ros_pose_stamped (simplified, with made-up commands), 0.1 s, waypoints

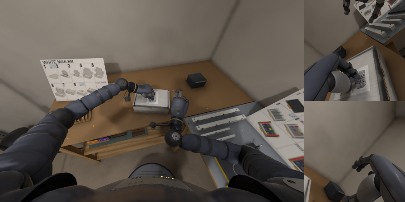R 478 -142 192, 79 -34 -51, 53 -4 85, 70, tips 15 4 125, 23 89 126, 7 89 125, -10 40 66, -21 39 60. L 568 10 90, 7 -35 -94, -17 92 -35, 0, tips 15 -50 121, 21 -54 125, 5 -48 123, -10 -43 56, -22 -42 51. Base. Head 1 52. Camera 123 1 630, 62 1 -79, 1 -100 0
right_pose: {position: {x: 0.4784, y: -0.1416, z: 0.1920}, orientation: {x: 0.680, y: 0.540, z: 0.237, w: 0.436}}
right_gripper: {position: 0.0699}
right_thumb: {thumb_x: 0.0147, thumb_y: 0.0044, thumb_z: 0.1247}
right_index: {index_x: 0.0234, index_y: 0.0892, index_z: 0.1257}
right_middle: {middle_x: 0.0066, middle_y: 0.0895, middle_z: 0.1253}
right_ring: {ring_x: -0.0101, ring_y: 0.0400, ring_z: 0.0659}
right_little: {little_x: -0.0215, little_y: 0.0391, little_z: 0.0598}
left_pose: {position: {x: 0.5684, y: 0.0103, z: 0.0904}, orientation: {x: -0.091, y: 0.980, z: -0.178, w: 0.018}}
left_gripper: {position: 0.0000}
left_thumb: {thumb_x: 0.0146, thumb_y: -0.0499, thumb_z: 0.1214}
left_index: {index_x: 0.0206, index_y: -0.0538, index_z: 0.1254}
left_middle: {middle_x: 0.0055, middle_y: -0.0482, middle_z: 0.1234}
left_ring: {ring_x: -0.0100, ring_y: -0.0429, ring_z: 0.0560}
left_little: {little_x: -0.0219, little_y: -0.0419, little_z: 0.0509}
base: {forward: 0.0000, left: 0.0000, turn_left: 0.000}
head: {pan: 0.010, tilt: 0.906}

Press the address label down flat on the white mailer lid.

right_pose: {position: {x: 0.4797, y: -0.1419, z: 0.1898}, orientation: {x: 0.677, y: 0.544, z: 0.240, w: 0.433}}
right_gripper: {position: 0.0696}
right_thumb: {thumb_x: 0.0148, thumb_y: 0.0055, thumb_z: 0.1247}
right_index: {index_x: 0.0234, index_y: 0.0894, index_z: 0.1257}
right_middle: {middle_x: 0.0065, middle_y: 0.0897, middle_z: 0.1253}
right_ring: {ring_x: -0.0101, ring_y: 0.0399, ring_z: 0.0659}
right_little: {little_x: -0.0206, little_y: 0.0393, little_z: 0.0590}
left_pose: {position: {x: 0.5680, y: 0.0103, z: 0.0932}, orientation: {x: -0.095, y: 0.979, z: -0.179, w: 0.017}}
left_thumb: {thumb_x: 0.0193, thumb_y: -0.0732, thumb_z: 0.1081}
left_index: {index_x: 0.0201, index_y: -0.0375, index_z: 0.1184}
left_middle: {middle_x: 0.0043, middle_y: -0.0362, middle_z: 0.1169}
left_ring: {ring_x: -0.0101, ring_y: -0.0425, ring_z: 0.0561}
left_little: {little_x: -0.0215, little_y: -0.0417, little_z: 0.0510}
base: {forward: 0.0005, left: 0.0000, turn_left: 0.000}
head: {pan: 0.013, tilt: 0.899}
